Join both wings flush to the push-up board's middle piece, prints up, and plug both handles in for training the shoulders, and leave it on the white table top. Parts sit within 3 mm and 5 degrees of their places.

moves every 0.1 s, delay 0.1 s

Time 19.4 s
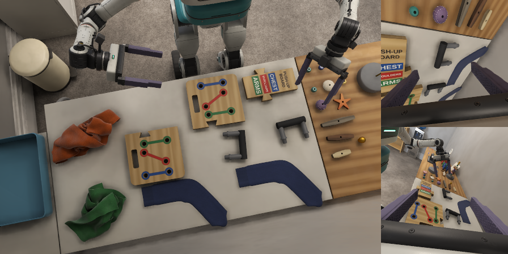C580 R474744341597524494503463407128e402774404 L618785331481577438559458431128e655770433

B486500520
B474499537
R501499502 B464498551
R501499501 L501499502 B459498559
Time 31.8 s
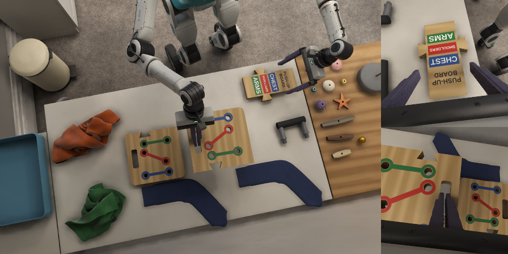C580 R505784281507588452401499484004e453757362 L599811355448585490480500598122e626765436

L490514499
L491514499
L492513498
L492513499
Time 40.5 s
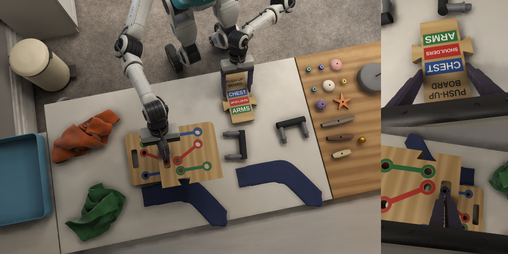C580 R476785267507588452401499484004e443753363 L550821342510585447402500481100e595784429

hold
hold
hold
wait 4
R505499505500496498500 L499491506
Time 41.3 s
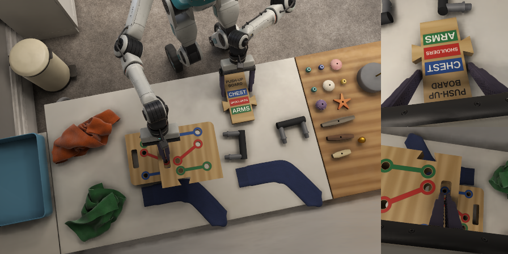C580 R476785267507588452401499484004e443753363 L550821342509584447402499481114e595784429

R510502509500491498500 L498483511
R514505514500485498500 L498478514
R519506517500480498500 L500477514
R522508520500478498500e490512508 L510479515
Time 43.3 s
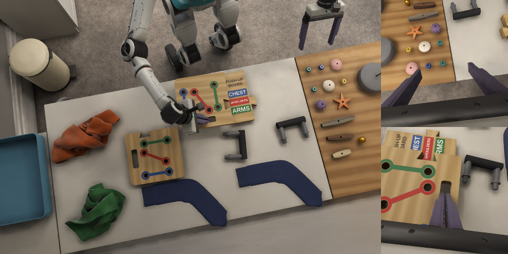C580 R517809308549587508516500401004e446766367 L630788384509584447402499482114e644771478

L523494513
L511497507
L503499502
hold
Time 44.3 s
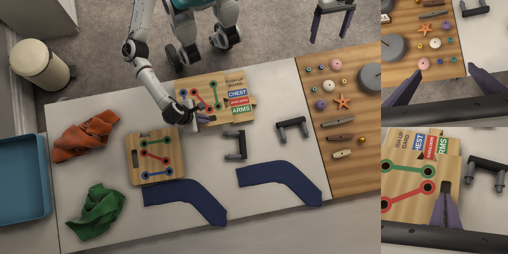C580 R517811309549587509518500402004e446767367 L638786388509584447402499481114e647766487

hold
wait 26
R499503500503500501500
R497509500504500502500
R498509501504500502500
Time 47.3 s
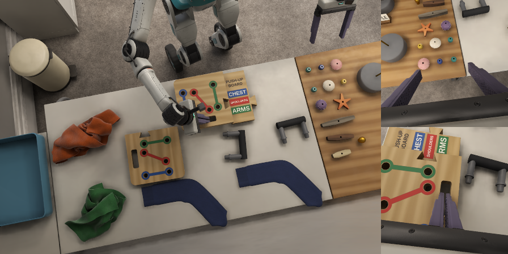C580 R517812309548587510518501402004e447766367 L638786388509584447402499481114e647767487

R499505501
R500503501
R500502501
R501500501
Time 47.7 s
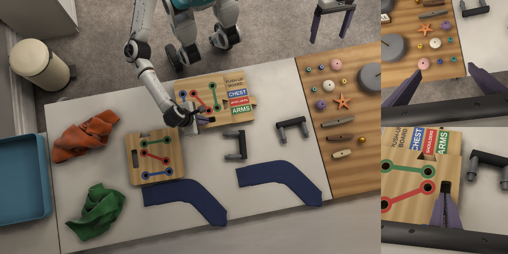C580 R516816309547587511518503402004e448767366 L638786388509584447402499481114e647767487

R501499502
R502499502
R501500501
R501504501
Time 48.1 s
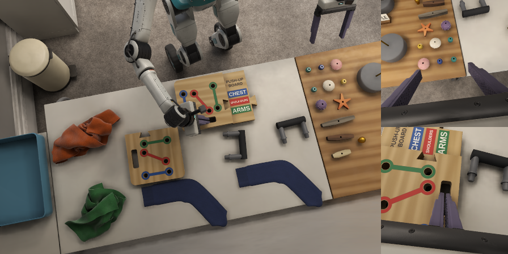C580 R517816309547588511518503402004e449767366 L638786388509584447402499481114e647767487

R500508501
R499511502
R498510501
R499505501
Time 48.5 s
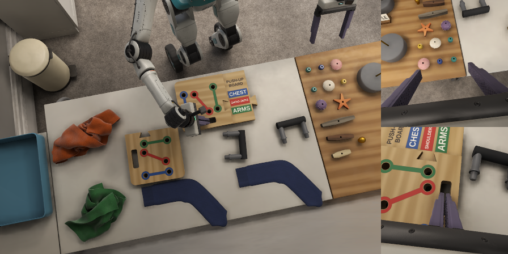C580 R517821309547587511518503402004e449769367 L638786388509584447402499481114e647767487

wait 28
R499500501501500500495
hold
hold
hold
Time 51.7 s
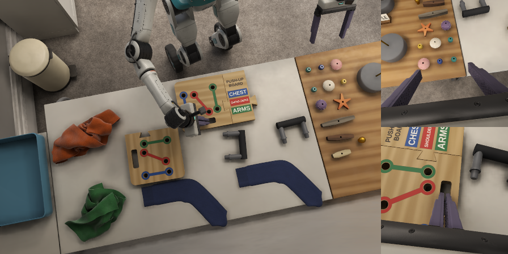C580 R517822309547587511518503402004e449769367 L638786388509584447402499481114e647767487

R500499500
hold
hold
hold
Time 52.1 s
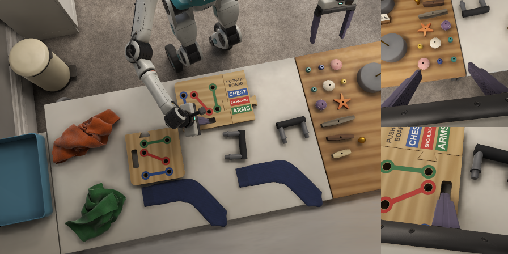C580 R517821309547587512518504402000e449769367 L638786388509584447402499481114e647767487

R496492499
R491483497
R487476496500501500500
R486473498500502500500
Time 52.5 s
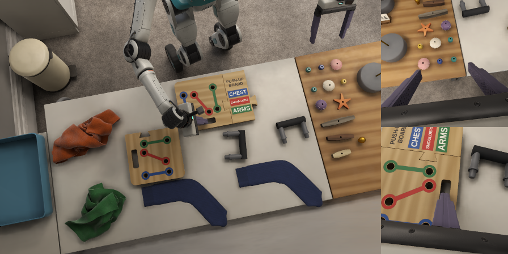C580 R514816308547587512518504402000e448767367 L638786388509584447402499481114e647767487

R488472503500509500500e482498505
R491472510500517500500
R493473515500524500500
R495473519501529500500
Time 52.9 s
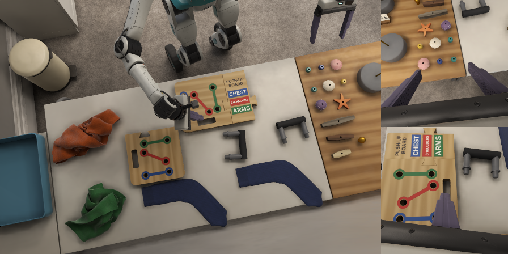C580 R509804311548588502499503400000e439766369 L638786388509584447402499481114e647766487

R495473521501531499500
R495473520501530499500
R495476518501527500500
R496480516501524500500
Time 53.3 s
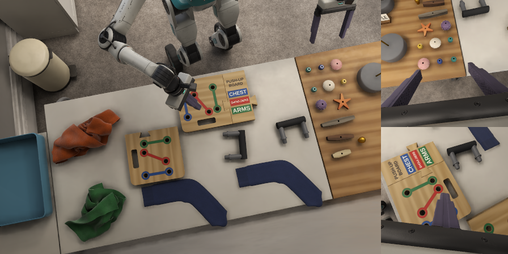C580 R507792320544587480454503411000e425764376 L638786388509584447402499481114e647766487

R497485512501518499500
R497490508501512499500
R499495504501506500500
hold
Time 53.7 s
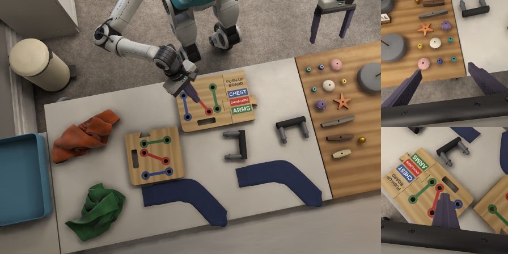C580 R505786324539587470434504425000e421762378 L638786388509584447402499481114e647766487

hold
hold
B501500500
B509500500
B524500501
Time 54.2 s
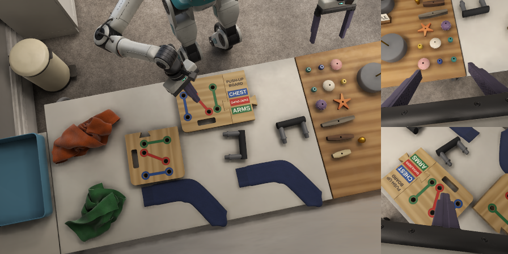C580 R505786324538588471434504425000e422761377 L638786388509584447402499481114e647766487

R501501498500500500500 B539500502
R501502498 B549500503
B553500503
B550500502
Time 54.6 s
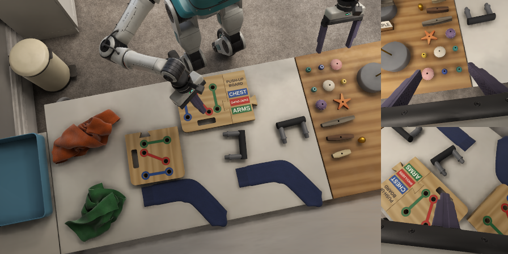C580 R513786311539587471434504425000e429761363 L646786375510584447402499481114e654766474

B540500502
B526500501
B510500500
hold
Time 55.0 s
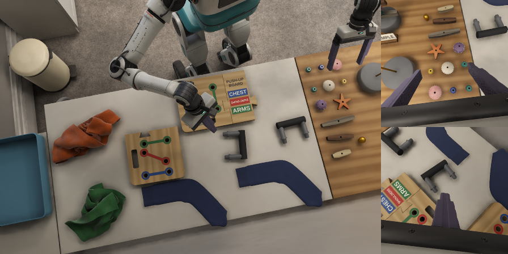C580 R522786294539588471434504425000e437761346 L654786359510585448402499480114e662766458

hold
hold
hold
hold
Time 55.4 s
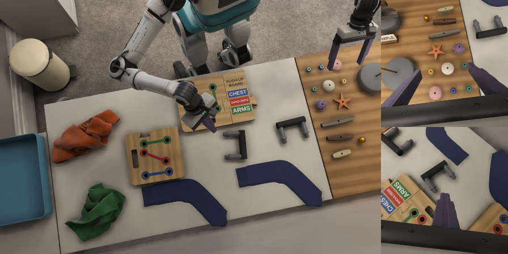C580 R522786294539587471434504425000e437761346 L654786359510584447402499480114e662766458

hold
Re504506500
Re511516500
Re517524500
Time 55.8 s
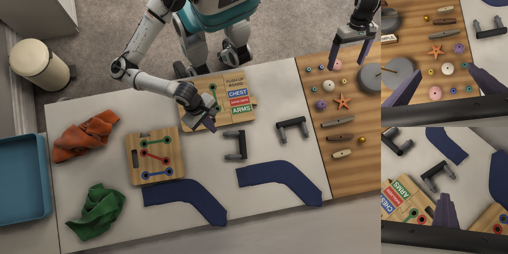C580 R522786294539587471434504425000e438763346 L654786359510584447402499480114e662766458

Re520526500
Re523525500
Re525524501
Re524521501
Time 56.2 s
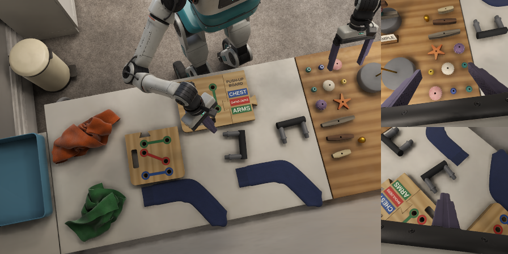C580 R522786294539587471435504424000e446773346 L654786359510584447402499480114e662766458

hold
hold
hold
R490502498500502500500e489497504
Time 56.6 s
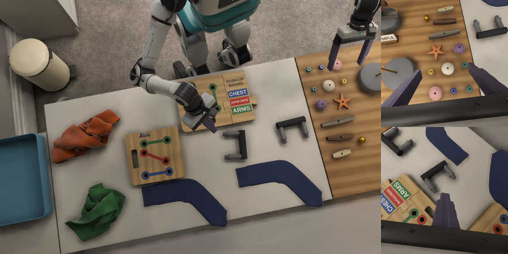C580 R522786294539587471434504425000e452779347 L654786359510584447402499480114e662766458

R479505495500505500500e474491509
R465508493499509500500e459484516
R453509491499511500500e456486524
R446511489499512500500e463493528
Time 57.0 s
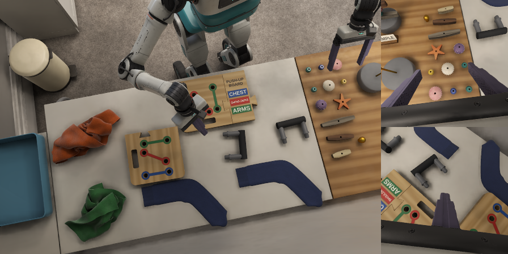C580 R510789292536587466427503432000e441775351 L654786359510584447402499480114e662766458

R443513488499514500500e470498530
R442513488499514501500e477502529
R441512488499514501500e485505526
R440513488499515501500e490507524
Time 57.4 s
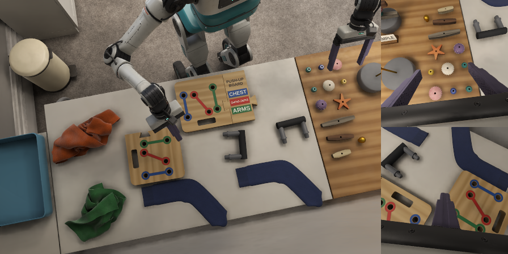C580 R485794286528587459415503448000e428774364 L654786359510584447402499480114e662766458

R440514488499515501500e493508521
R440514488500514502500e496508517
R441514488500514502500
R445516487499514501500
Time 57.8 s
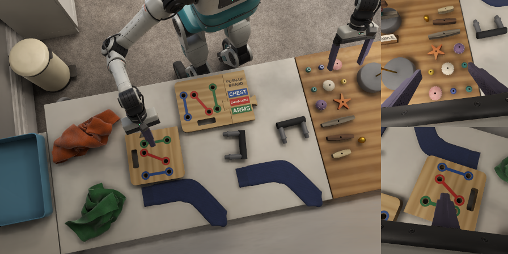C580 R458799281518586453406501467000e424777374 L654786359510584447402499480114e662766458

R452519487499512501500
R467519487500509502500
R482517489500505501500
R493510494
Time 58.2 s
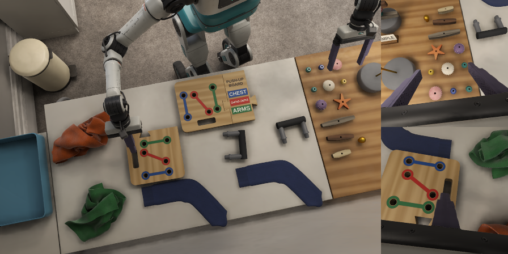C580 R440807275509586450402500482000e423779377 L654786359510584447402499480114e662766458

hold
hold
hold
hold
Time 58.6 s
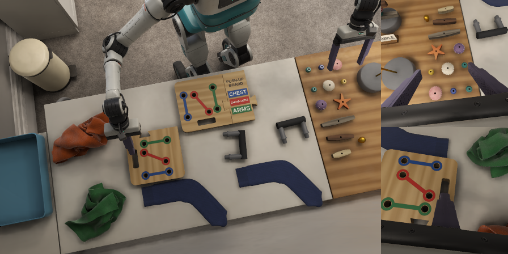C580 R439809274509586450401500483000e424779377 L654786359510584447402499480114e662766458

R501507496
R502514493500501500500
R502516492
R502515492
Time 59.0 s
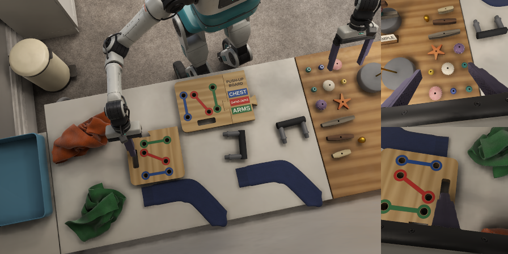C580 R439813272508586450401500484000e424780377 L654786359510584447402499480114e662766458

R501514492
R501514492
R501512492
R501510493500500500530
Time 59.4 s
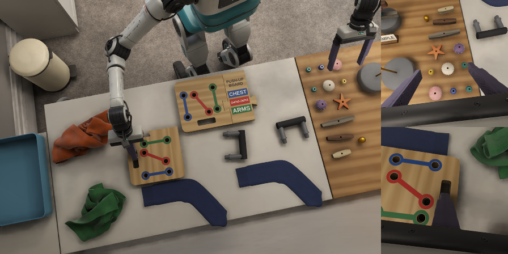C580 R440819269508586450401500484000e426781375 L654786359510584447402499480114e662766458

R501507497
R501503499
hold
hold
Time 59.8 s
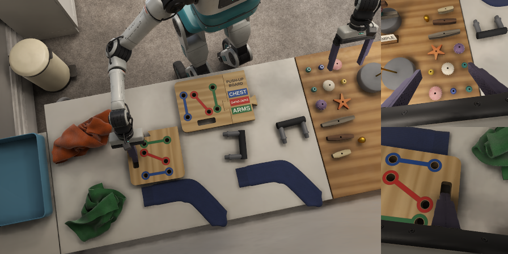C580 R440822267508586450401500484004e427781374 L654786359510584447402499480114e662766458

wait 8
R500499500
R500489500
R501478500e498495495
R502470499e498492493
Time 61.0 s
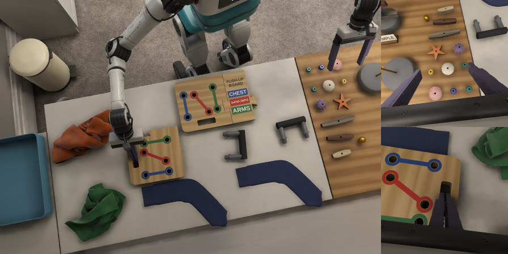C580 R440820268507587451401499484004e427781374 L654786359510585447402499480114e662766458

R505472501500499499500e497491494
R516478505500495499500e498495497
R530485509500491498500
R543490514500488498500
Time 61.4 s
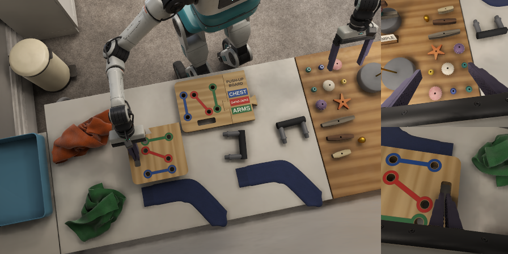C580 R443810268508587451402498480004e426778371 L654786359510584447402499480114e662766458

R551491517500486498500
R555494519500485498500
R556495519500484498500e507506496
R556496520500484497500e509507494
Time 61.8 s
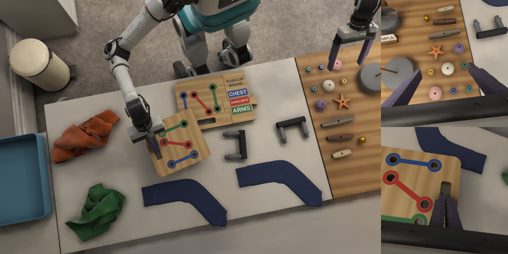C580 R468807276519587454409498458004e426778371 L654786359510585447402499480114e662766458

R556496519500484497500e510505492
R556497519501484498500e512504488
R556497520501484497500e514505487
R555497520501484497500e516506486
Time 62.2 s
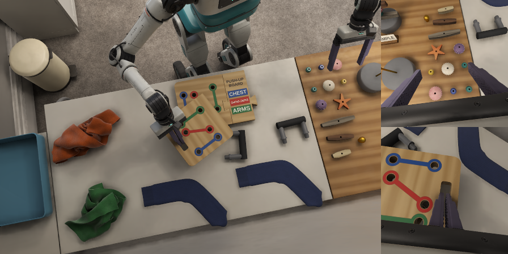C580 R492807285530587460423498437004e431780367 L654786359510584447402499480114e662766458

R555497520501484498500e520506484
R555498520501484498500e523507484
R555498520501484497500e526508484
R555498521502484497500e529508484
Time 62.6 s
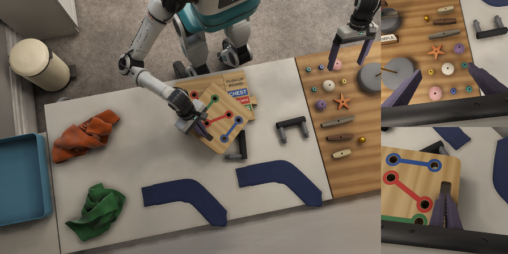C580 R517807294539587469441498420004e439783359 L654786359510584447402499480114e662766458

R554498521502484498500e532507483
R554498520501484498500e534506484
R554498520501485498500e535505486
R554498521502485498500e537503487
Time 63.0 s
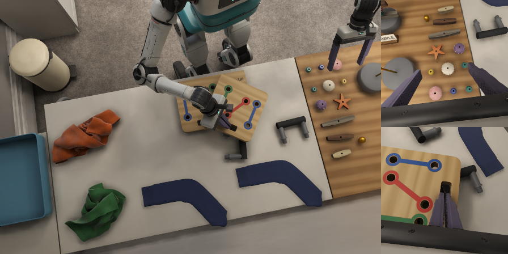C580 R541807302545587480462498407004e454786352 L654786359510585447402499480114e662767458

R554499522502484498500e539502488
R553499521502484498500e540500490
R552499521502484498500e540498492
R552500521502484498500e541496493
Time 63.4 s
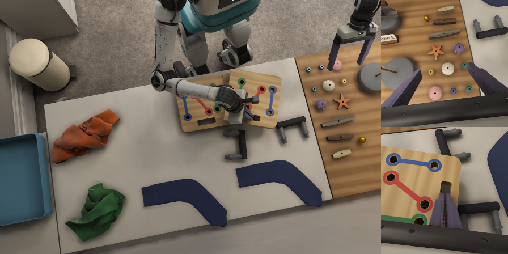C580 R565807311549587492486498401004e472786346 L654786359510584447402499480114e662766458

R552501521502485499500e542494495
R550503520502486499500e541493497
R546504518502487499500e537493499
R534507514502490499500e528495501
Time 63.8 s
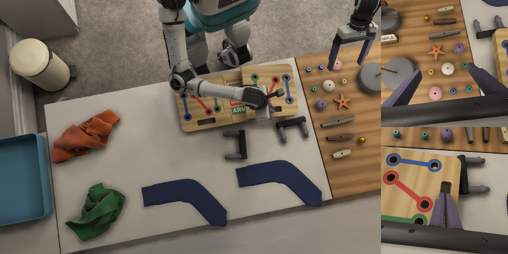C580 R588809320549587504510499400004e490784344 L654786359510584447402499480114e662766458

R521507509502493499500
R509504504
hold
hold
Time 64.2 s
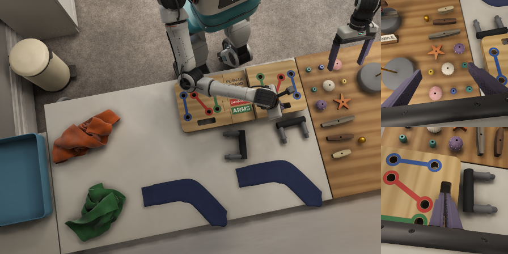C580 R597812323549587508519499402004e499782344 L654786359510584447402499480114e662766458

R499498501
hold
hold
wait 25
R500501502504499499500
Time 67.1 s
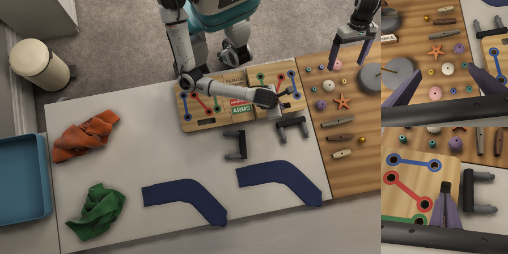C580 R597812323549587508518499402004e499782344 L654786359510584447402499480114e662766458

R500503503505499499500
R500504503
R500504502
R499504501
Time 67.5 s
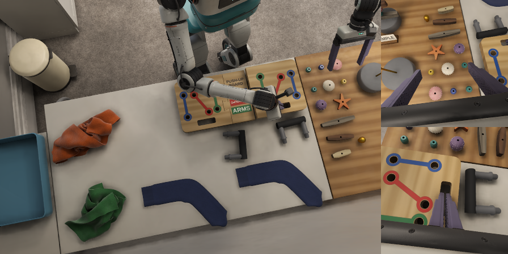C580 R597814324550586511519501402004e499783345 L654786359510584447402499480114e662766458

R499502500
R498500500
R498500500
R497500500
